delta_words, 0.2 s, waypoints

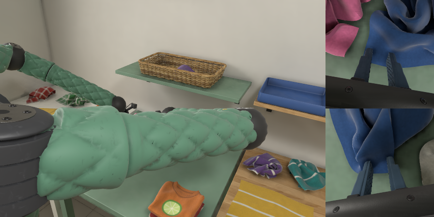R -9 735 1036, -29 90 31, 73 0 68, 25. L -145 735 1105, 31 93 21, 57 -1 -82, 26. Base. Camera 1558, 1 46 89, 100 -3 0

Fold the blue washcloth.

R left 1 down 2 away 1 L down 2 away 1 tipaway 0
